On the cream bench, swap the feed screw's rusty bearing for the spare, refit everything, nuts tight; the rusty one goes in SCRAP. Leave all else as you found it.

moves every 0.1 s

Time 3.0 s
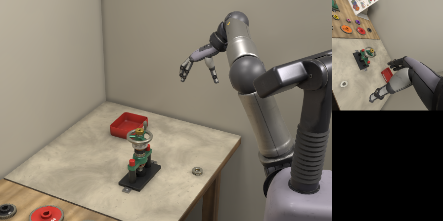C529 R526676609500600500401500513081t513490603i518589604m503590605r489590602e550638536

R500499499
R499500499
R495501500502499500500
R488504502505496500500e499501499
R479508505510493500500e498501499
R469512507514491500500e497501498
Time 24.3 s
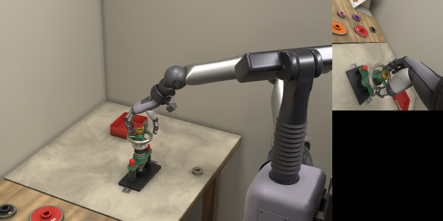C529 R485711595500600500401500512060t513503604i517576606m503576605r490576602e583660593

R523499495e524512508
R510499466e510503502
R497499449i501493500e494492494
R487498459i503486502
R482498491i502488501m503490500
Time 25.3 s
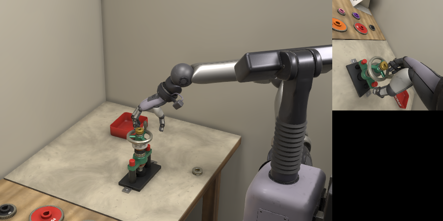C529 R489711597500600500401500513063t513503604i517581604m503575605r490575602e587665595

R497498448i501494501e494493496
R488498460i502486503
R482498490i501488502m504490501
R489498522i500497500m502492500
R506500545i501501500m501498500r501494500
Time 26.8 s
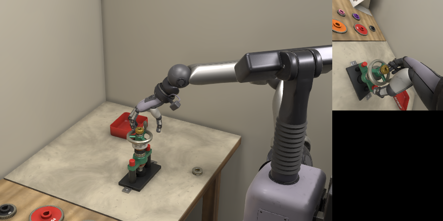C529 R488711597500600500401500512061t513503604i518577605m504575605r490575602e586666597

R510499466e508497498
R497498448i501494501
R488498459i502486502
R482498490i501488502m503490501
R489498523i500498500m501493500r503492501
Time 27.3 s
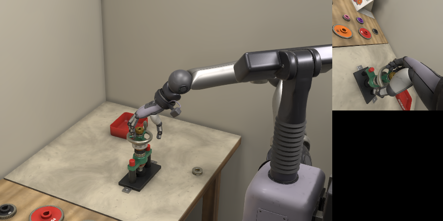C529 R486711587500600500401500513060t513503604i517574605m503577605r488580602e584663595

R506500545m500498500r502494500
R519501533i500503500r501499500
R521500498m500501500e521511505
R510499466
R497498448i501494501
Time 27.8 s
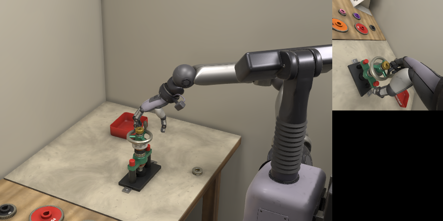C529 R490711595500600500401500513066t513503604i514587603m503576605r490575602e588667597

R487498459i503486502
R482498490i502487501m504490500
R490498523i501497500m502493500
R506500545i501501500m501499500r501495500
R519501533i500503500r500499500e521520512
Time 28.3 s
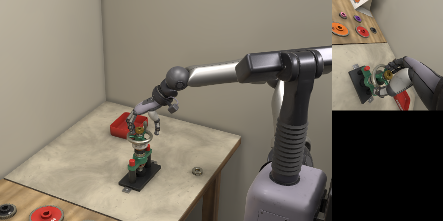C529 R486711594500600500401500512059t513503604i518573605m504575605r490576602e583665596

R520499498m500501500
R510498466
R497498448i500493501
R488498459i502486502
R482498491i501489502m503490501
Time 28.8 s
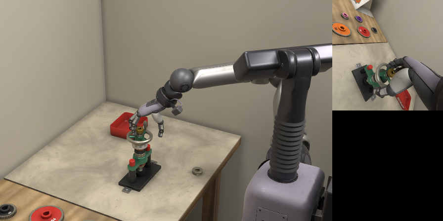C529 R487711588500600500401500513063t513503604i517576605m503580605r487583601e585663595

R482499515i501498500m501494500r503492501
R486501521i501501500m500498500r501495501
R493501512i500503500m501500500r500499500
Ri500502500m500501500
hold
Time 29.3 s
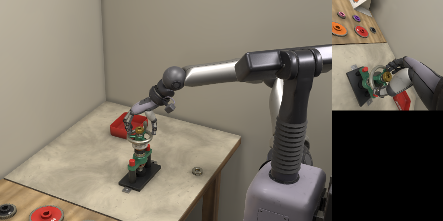C529 R483711592500600500401500512060t513503604i518576605m504575605r490575602e581664595

hold
R513499516e514513508
R525500526
R526500510
R518500481
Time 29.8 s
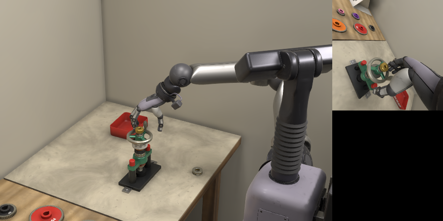C529 R489711598499600500401500512062t513503604i517579605m503576605r490576602e587668598

R503499456
R492498449i502490502
R485498473i502485502m502495500
R484499509i501495500m502490500
R497500539i501500500m501497500r501494501e498515509
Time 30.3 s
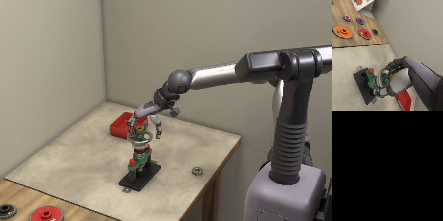C529 R486710587500600501401500512059t513503604i517573605m503576605r490577602e583663595

R513501545
R521500516i500502500m500501500r500499500
R517499481r500501500
R503498455
R492498449i502490502
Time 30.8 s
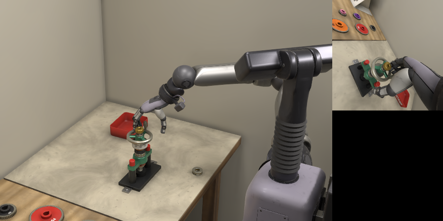C529 R490711594500600500401500514067t513503604i514588602m500576605r490576602e588667597

R484498471i503484503m502500500
R482498503i501491501m505489500
R497498533i501499500m502494500r503493500e499515509
R514501544m501499500
R521501518i500503500r500499500
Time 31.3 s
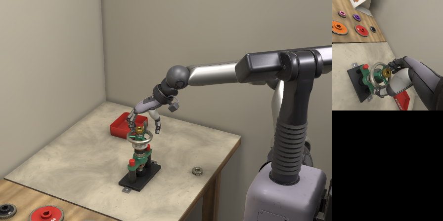C529 R486711595500600500401500512060t513503604i518576605m504575605r490576602e584667597

R517499482
R504498455i500496500r500501500
R492498449i502490501
R484498471i503484503m502499501
R479497501i501491502m504489501r502499500
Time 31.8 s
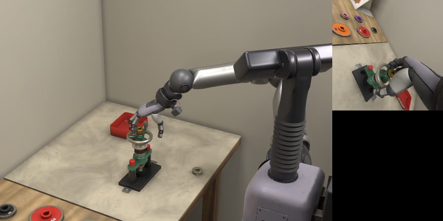C529 R487711587500600500401500514062t513503604i517575605m502580605r487582601e585664595

R481496522i501499500m502494500r503493501
R485497526i500502500m501499500e487507504
R491498515r500499500
Ri500502500
hold
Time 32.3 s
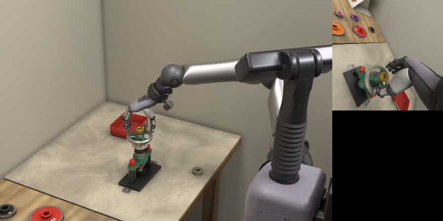C529 R482710594500600500401500512060t513503604i517575606m503575605r490575602e579665596

hold
hold
hold
R500499499
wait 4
Rt500511501i500492500m500492500r500492500
Rt500514501i500488500m500488500r500488500
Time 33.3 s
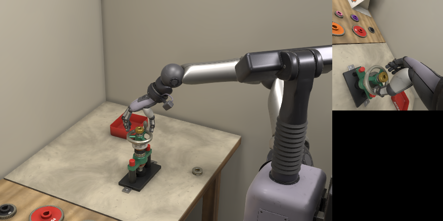C529 R482710594500600500401500512052t513507605i518572605m503572606r489572602e579665596

Ri500488500m500488500r500488500
Rt500510500i500488500m500488500r500488500
Rt500510500i500488500m500487500r500488500
Rt500510500i500489500m500492500r500490500
Rt500504500i500494500m500494500r500495500
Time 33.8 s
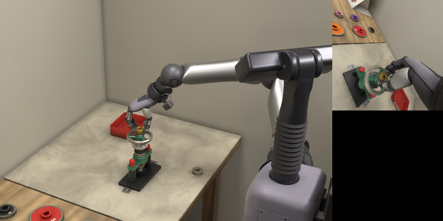C529 R481710594500600500401500512021t513522605i518556606m503555606r489554602e579665596

Rt500501499i500498499m500498499r500495500
Rt500509497i499494498m500496498r500495500
Rt501518494i499490496m500494497
Rt502522492i499487496m500493497
Rt502521493
Rm501492497
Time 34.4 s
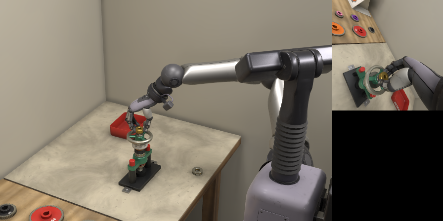C529 R482710594500600500401500512019t513523604i517555605m503555605r489549602e579665596

hold
Ri500487496
hold
R500498499
R500497499
R500496499
hold
R500495499
R500494498
R500494498
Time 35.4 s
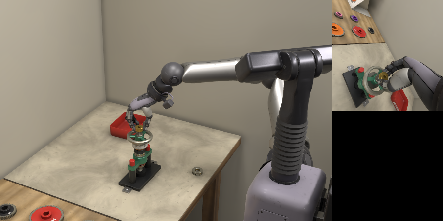C529 R481709594500600500401500512019t514523604i519554605m504554605r489549602e579665596

R500495498
R502489500500501500500
R506479502500503500500
R516472509500507500500
R531471518500511500500e527503502
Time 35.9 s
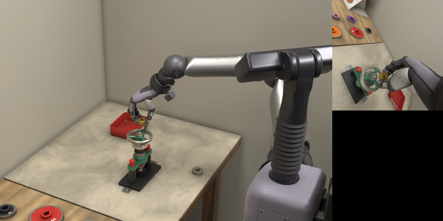C529 R484702596500600500401500517019t514523604i519554605m504554605r489549602e581663595

R544482526500514500500e538520510
R551500530500515500500e542540518
R550520529500516500500e540554520
R543538526500516499500e535562518
R535552520500517499500e530559512
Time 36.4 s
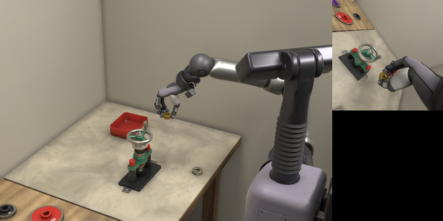C529 R504707608500600499408500538019t514523604i519554605m504554605r489549602e597679601

R527560516500517499500e525554507
R520564511501516500500e520543502
R514565507501516500500e516534500
R508562503500515500500e510524500
R504557501500513500500
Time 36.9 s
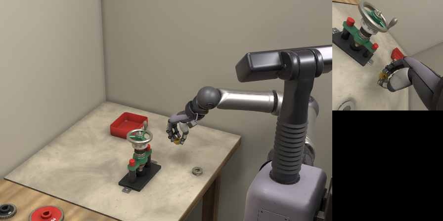C529 R511733612500600500419500559019t514523604i519554605m504554605r489549602e605697602

R503551500500510500500
R501543499500507500500
R501534499
R500526499
R500517499
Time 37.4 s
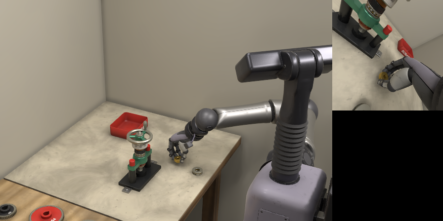C529 R512750612500600500424500565019t514523604i519554605m504554605r489549602e605699603

R500509499
hold
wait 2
Rt501515495i499490497m500494498
Rt500505499i499497499m500498499
Rt500499500i500501500m500501500r500501500
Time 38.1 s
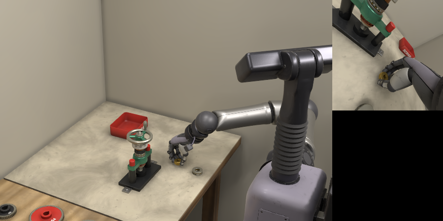C529 R512751612500600500424500565019t513523604i519555605m503555605r489549602e605700603

Rt500498500i500502500m500502500r500503500
Rt500497500i500503500m500503500r500504500
Rt500496500i500504500m500504500r500505500
Rt500493500i500508500m500508500r500513500
Rt500495500r500511500
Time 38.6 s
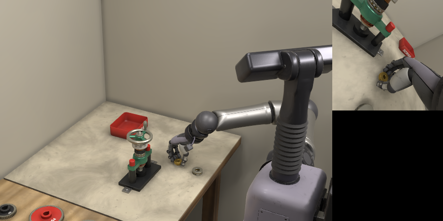C529 R512751612500600500424500565030t513518605i519560606m503560606r489555602e605700603

Ri499504500r500510500
Rt499499500r500504500
hold
hold
R500497499
R499488499
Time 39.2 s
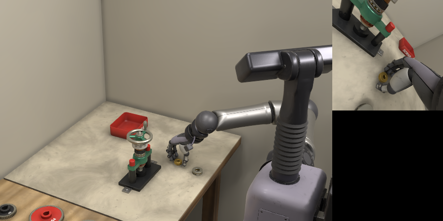C529 R512751612500600500424500565037t512514605i518564606m503565606r489564602e605700603

R499475499500499500500
R498460499501496500500
R497448498501493501500
R495439496501490501500
R492434493501489501500
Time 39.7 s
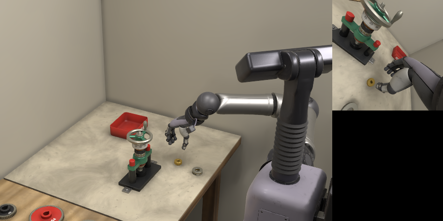C529 R511732612499600500419499559037t512514605i518564606m503565606r489564602e605698602

R487432490501488501500
R481433488501488502500
R474437484501488502500
R467442480501489502500e471455495
R460451475501489502500e465457493
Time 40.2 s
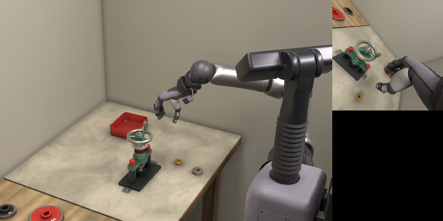C529 R501706606496600502410496544037t512514605i518564606m503565606r489564602e598682602

R455463472500489501500
R454478472500490501500
R457491474500491501500
R465504479501492502500
R475512484501494502500
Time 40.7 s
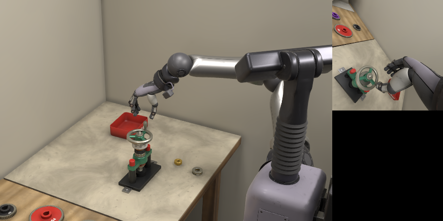C529 R483700596495600502405495531037t512514605i518564606m503565606r489564602e583669598

R486512490
R494507495500498501500
hold
hold
hold
hold
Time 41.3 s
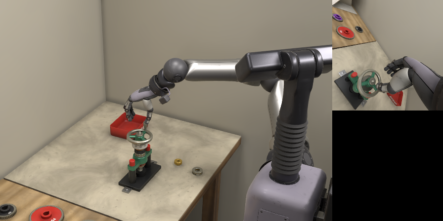C529 R481702595494600501404494529037t512514605i518564606m503565606r489564602e580669598

Rt500497501i499504501m500496498r500499500
Rt500490501i498512501m500483489r500488495
Rt500482500i496519499m501476476r501475481
Rt500479498i496520497m502477464r502472465
Rm502488469r502482462
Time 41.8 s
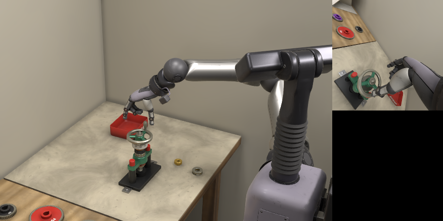C529 R481702595494600502404494529053t512495605i514585605m505538575r491536576e580669598

Rt500491498m501496484r501493472
Rm500499492
Rm500500497
Rm500500497r500500498
hold
Rt501506501i500495501
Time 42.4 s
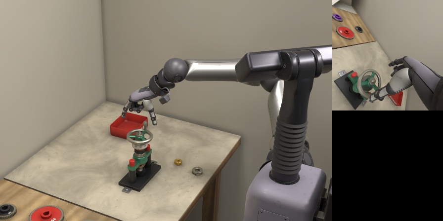C529 R481702595494600502404494529060t512490603i513588604m505537562r491534556e580669598

R499502498t501511499i500487496
R499506498t501514493i500483488
R500509499t500513487i500486487
R500509499t499510488i500490491
R500509499t500511492
